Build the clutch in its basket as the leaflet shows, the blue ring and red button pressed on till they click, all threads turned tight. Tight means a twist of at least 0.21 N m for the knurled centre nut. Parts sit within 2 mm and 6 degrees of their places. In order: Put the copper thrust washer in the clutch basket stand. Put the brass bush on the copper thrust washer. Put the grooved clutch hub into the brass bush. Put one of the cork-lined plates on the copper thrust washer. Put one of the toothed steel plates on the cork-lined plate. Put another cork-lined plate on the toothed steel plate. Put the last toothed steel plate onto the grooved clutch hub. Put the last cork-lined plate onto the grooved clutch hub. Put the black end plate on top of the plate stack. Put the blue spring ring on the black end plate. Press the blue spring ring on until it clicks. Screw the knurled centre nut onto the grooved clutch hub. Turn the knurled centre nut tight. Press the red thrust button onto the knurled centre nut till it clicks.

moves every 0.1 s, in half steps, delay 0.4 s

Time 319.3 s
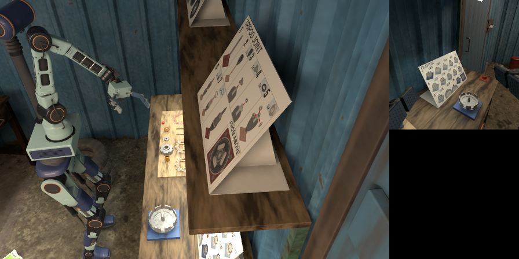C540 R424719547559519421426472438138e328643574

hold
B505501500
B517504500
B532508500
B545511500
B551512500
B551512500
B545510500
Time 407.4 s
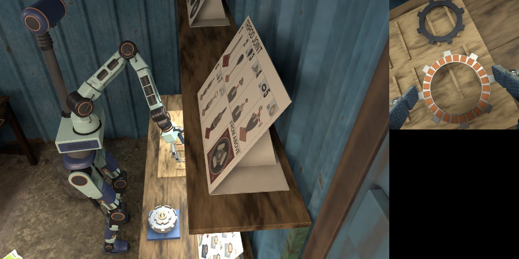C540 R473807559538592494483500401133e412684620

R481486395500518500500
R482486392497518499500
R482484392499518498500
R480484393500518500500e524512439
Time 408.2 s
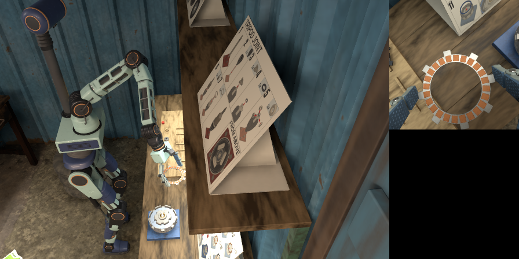C540 R464801512535592484457500410133e424686595

R481484395498518497500e511518433
R481486395496518498500e510522431
R482494397496518498500e510528431
R486506409498516497500
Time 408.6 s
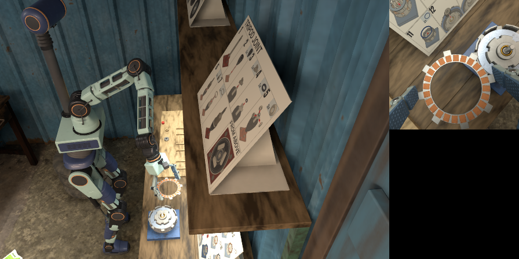C540 R459798486532592478444500417133e428690581

R489530440499510498500
R495548470
R499550491497502499500
R499538498
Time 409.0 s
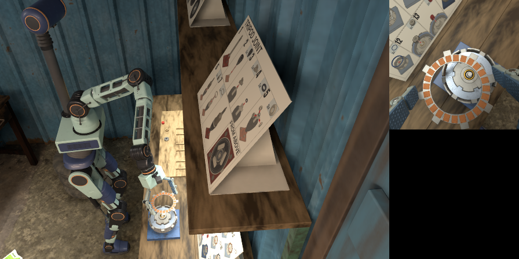C540 R455797467531592474435500424133e430696566

R501522502
R500508500
hold
hold
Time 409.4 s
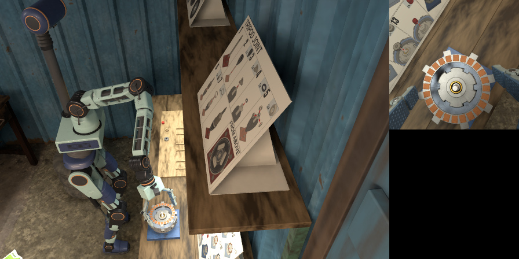C540 R454807463530591472433500426133e432702561

R499504503
R499510503500498500500
R498516501
R499518498
R500516500
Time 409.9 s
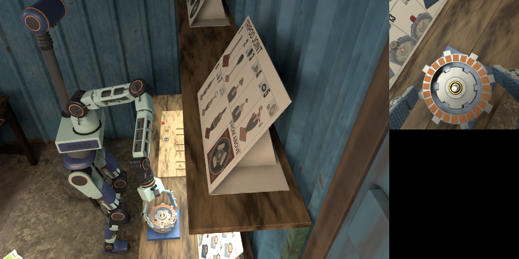C540 R454808463530591472433500426133e432702560

R500514500
R498510501
R500504500
hold
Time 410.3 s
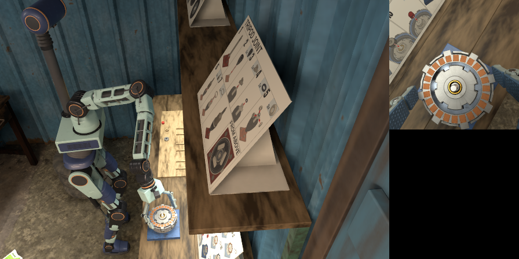C540 R454811463531591472434500425133e432704559

hold
R500502500500500500510
hold
hold
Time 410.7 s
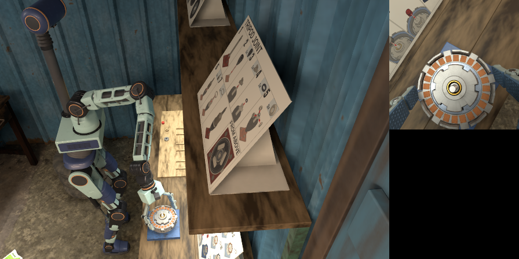C540 R454813463531591473434500425133e433705559

hold
hold
hold
R500478500
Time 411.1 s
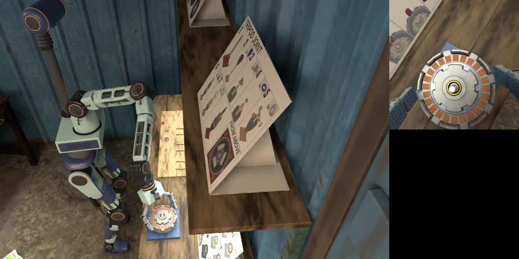C540 R454813463531591473434500425138e433705559

R501456502e495478515
R505438508500498500500e493470522
R512432518500496500500
R528446546501490502500
R543474570501484502500
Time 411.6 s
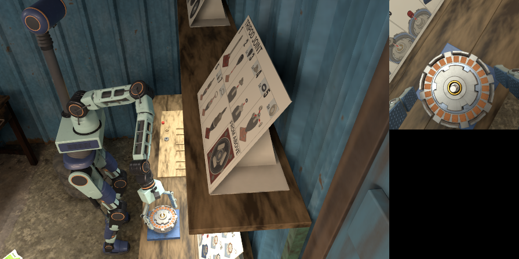C540 R454808463531591473434500425138e432702560

R555498584500482500500
R557510590500480500500
R556514592501480502500e501500557
R556516592503480501500e502504554
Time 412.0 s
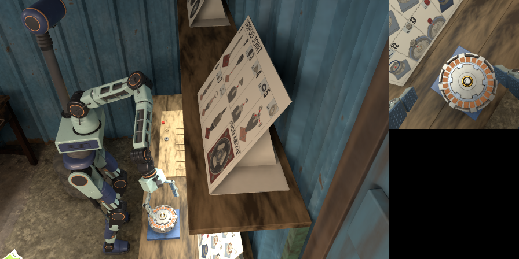C540 R462797475533591476441500420138e430695569

R559518593502478499500
R558516591500478500500
R556514592500480500500
R556514592501480497500
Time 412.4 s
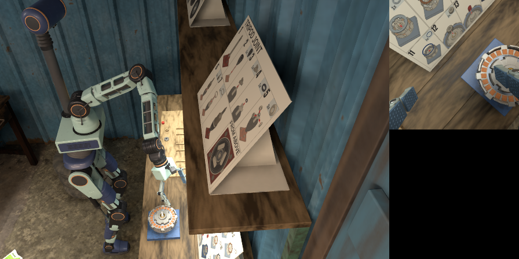C540 R474801495536592481454500411138e430694582

R557514590501480497500e495508544
R556516592502480499500e497514543
R557516594501480497500
R557514590501480497500
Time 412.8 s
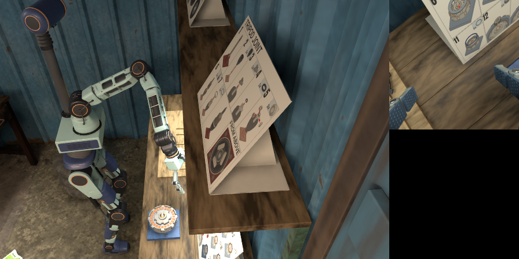C540 R486803512539591486466500406138e429694592

R556514592501478497500
R556514592501478497500
R556516592501480497500
R557518590501480497500e500526529
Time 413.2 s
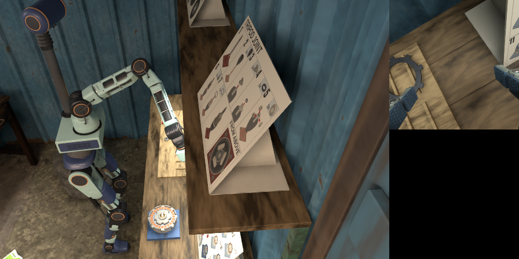C540 R500807535541591493483500401138e428697601

R548530576501482497500e504534524
R535542561501486497500
R518544531
R508538512501498497500
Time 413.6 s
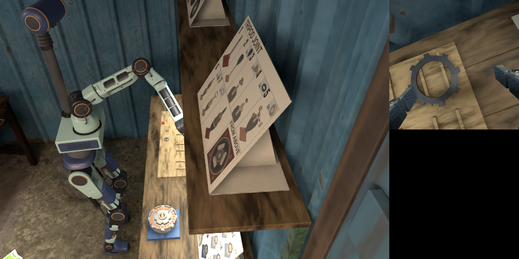C540 R511810552543590499497500400138e428701607

R503522501
hold
hold
hold
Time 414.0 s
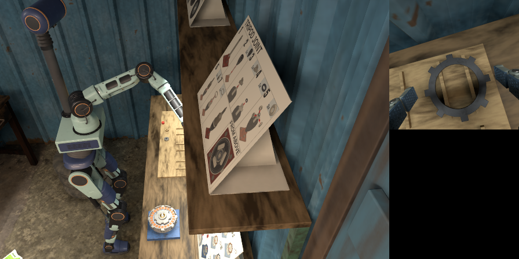C540 R516819561544590502503500400138e430708609

R500510500
R500518500500498500500
R500522500
R500518500
hold
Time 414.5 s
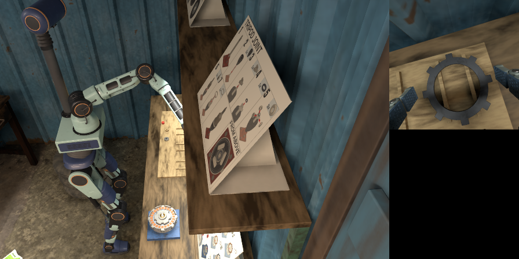C540 R516820560545589502503501400138e430709608

R500504500
hold
R500500500500500500482
hold
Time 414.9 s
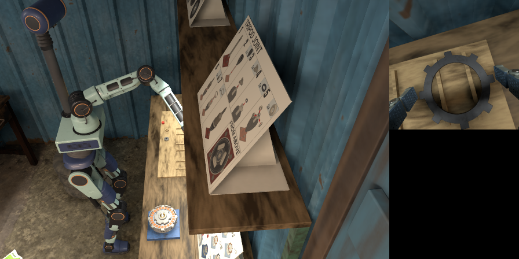C540 R516824560544590502504501400138e431711608

hold
hold
hold
hold
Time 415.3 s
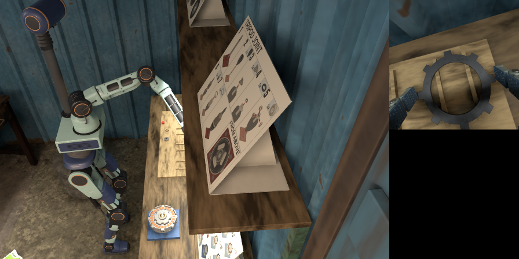C540 R516825560545590502504501400134e431711608

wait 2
R500482500
R499462498
R492444488500502500500
R482438476500506500500
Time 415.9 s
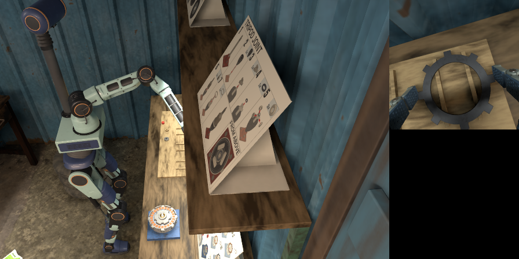C540 R516825560545590502504500400133e431711608

R465450454499512503500
R452464434499516503500
R442478423501518502500e496476483
R441482417499520503500
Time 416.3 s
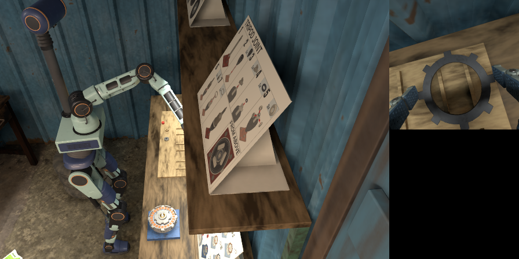C540 R514814558545589501502500400133e429704608

R437484415499520503500
R438482416499520503500
R437484415499520503500
R439484418499520503500
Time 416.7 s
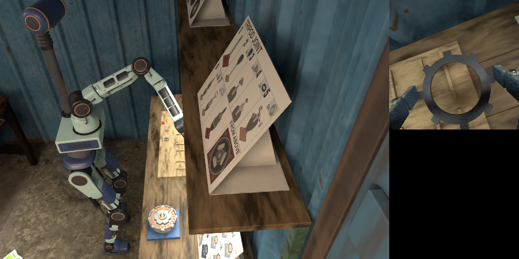C540 R504809544543590496490501400133e427698605

R439484418501520502500e504490469
R438482416501520502500
R440484413498520501500
R443484410498520501500
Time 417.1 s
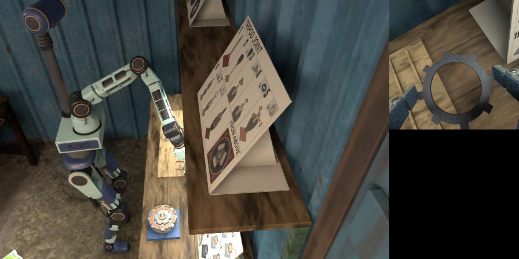C540 R488805524541591489473500404133e427693598

R448484410500520500500
R451482408499520498500
R456482407497520499500e507508452
R456482404497520499500e508512450
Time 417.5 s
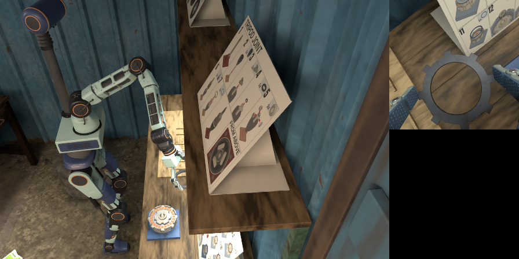C540 R475802505538591483459500409133e428691589

R456484407499520498500e505510446
R456484407498520497500
R458494410496518498500
R467510424497516499500
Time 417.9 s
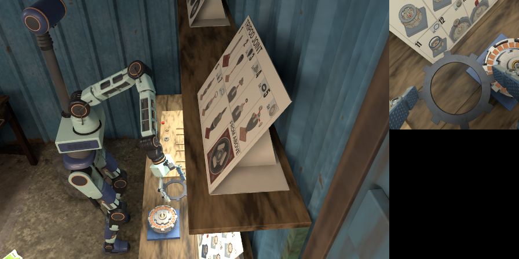C540 R465798485536590477446500416133e429692578

R477532450499512498500
R489546476499506498500
R495546492
R499536498
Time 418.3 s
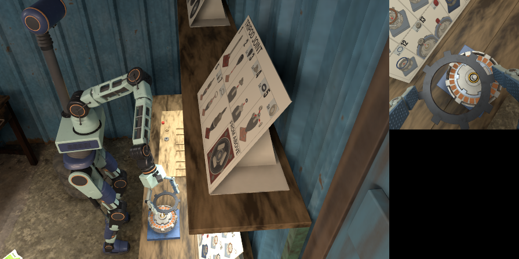C540 R455798466533590471435500424133e430695565

R499520503
hold
hold
hold
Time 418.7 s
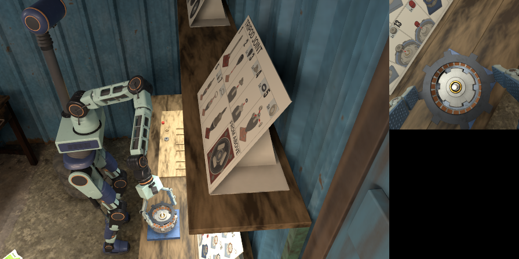C540 R454807463533589470433500426133e431700561

R503502501
R503506501
R501508502e504512499
R501510502
R500512500
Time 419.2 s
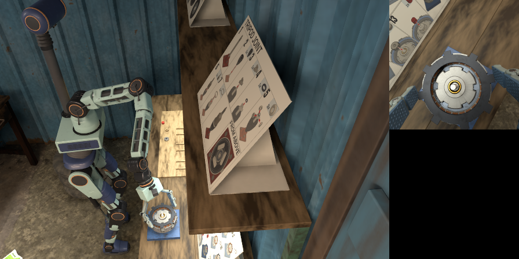C540 R454808463533589470433500426133e432701561

R500512500
hold
R498502501
hold
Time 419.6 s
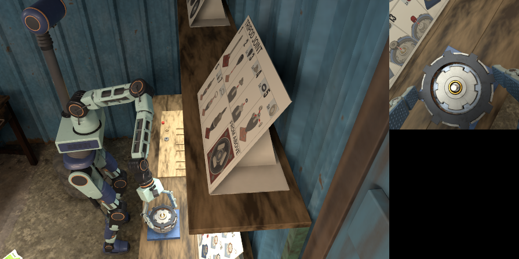C540 R455810463533589470433500426133e432703561

hold
R500500500501500502510
hold
hold
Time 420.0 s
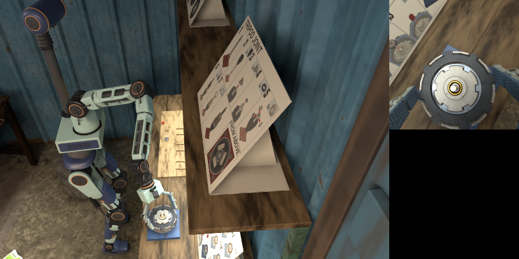C540 R454811463533589470433500426133e433704560

hold
hold
hold
R500480500
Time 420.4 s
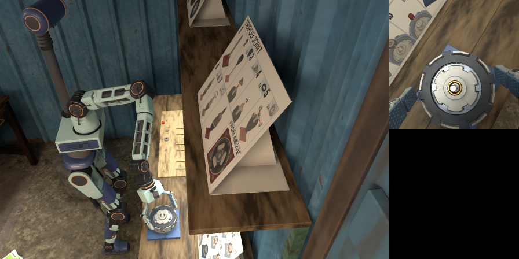C540 R454811463533590470433500426138e433704560

R501458502500500500489
R503438512500496500500
R507434529500494500500
R517450558501488502500e490460550
R523474586502482503500e491470563
R528494601502478503500e491476566
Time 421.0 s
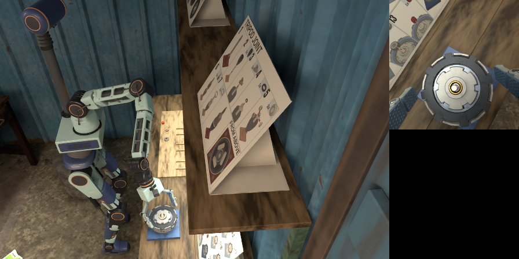C540 R455803464533590470434500425128e431698563

R528504604502478503500e490478564
R528508604502476503500e489480560
R529508606502476503500e487482561
R529508606502478503500e485486560
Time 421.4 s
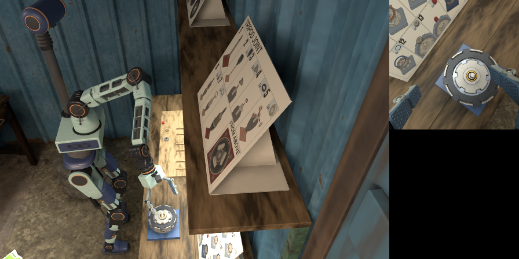C540 R459796481535590475443500418127e429691575

R529508606502478503500e482486557
R527508607504476502500e481488555
R527508607503476501500
R529508606501478502500
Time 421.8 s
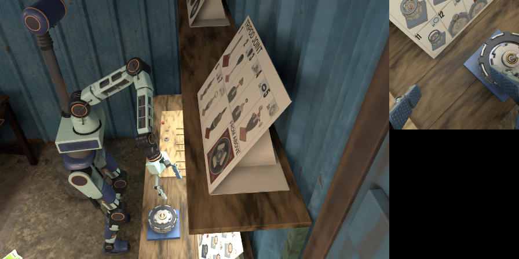C540 R465798501537591481457499410127e426687589

R529508606501478502500
R528508604501476502500e477496549
R527508607501476502500e475498550
R528506608501476502500e476498547
